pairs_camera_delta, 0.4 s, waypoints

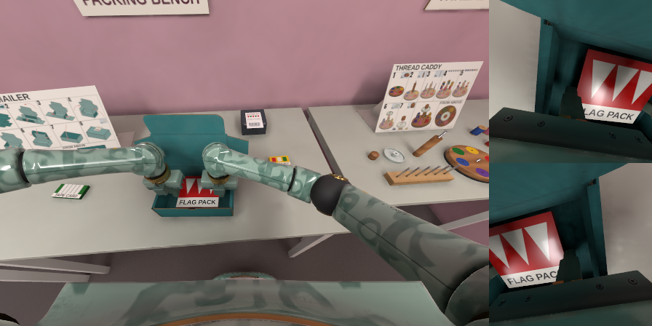R -85 112 601, -7 60 80, 100 5 5, 0. L -251 111 600, 7 60 80, 100 -4 -6, 0. Base. Head 0 53. Camera 1375, 0 -60 -80

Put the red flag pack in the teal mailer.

R: position x=-3 y=+8 z=+7 rotation rx=+0.2 ry=-0.7 rz=+0.5 grip=+1 | L: position x=+5 y=+7 z=+8 rotation rx=+0.2 ry=+0.6 rz=-0.4 grip=+1 | base forward=+0 left=+0 turn_left=+0.0
